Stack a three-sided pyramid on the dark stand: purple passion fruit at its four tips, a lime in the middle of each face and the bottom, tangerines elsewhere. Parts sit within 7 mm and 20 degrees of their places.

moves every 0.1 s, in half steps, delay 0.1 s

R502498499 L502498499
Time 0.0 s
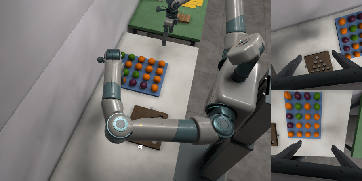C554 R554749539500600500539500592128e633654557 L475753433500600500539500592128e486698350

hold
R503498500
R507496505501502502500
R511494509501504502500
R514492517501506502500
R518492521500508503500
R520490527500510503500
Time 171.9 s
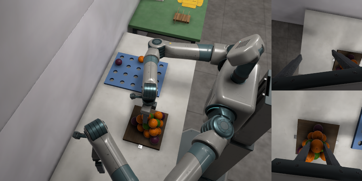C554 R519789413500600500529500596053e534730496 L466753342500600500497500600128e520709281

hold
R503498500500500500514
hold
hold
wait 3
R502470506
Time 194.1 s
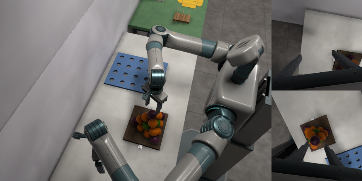C554 R526764413500600500431500572067e535705498 L466753341500600500497500600128e520709281

R481466620
R488484588
R494492549
hold
hold
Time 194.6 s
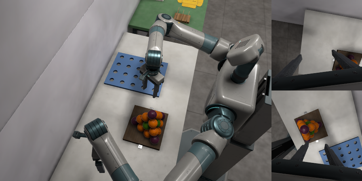C554 R522754434500600499431501572067e542702516 L466753342500600500497500600128e520709281

hold
hold
hold
hold
R505500503
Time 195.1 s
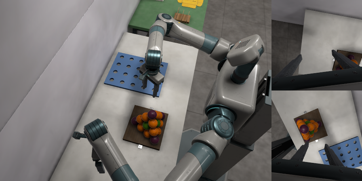C554 R522754434500600500431500572067e542702516 L466753342500600500497500600128e520709281

hold
hold
hold
hold
hold
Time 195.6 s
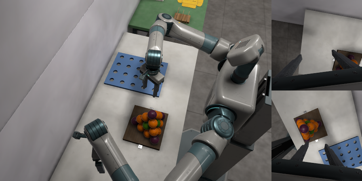C554 R522754435500600500431500572067e542702516 L466753342500600500497500600128e520709281

hold
hold
hold
hold
hold
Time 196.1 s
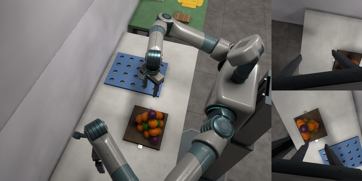C554 R522755435500600500431500572067e542702516 L466753342500600500497500600128e520709281

done
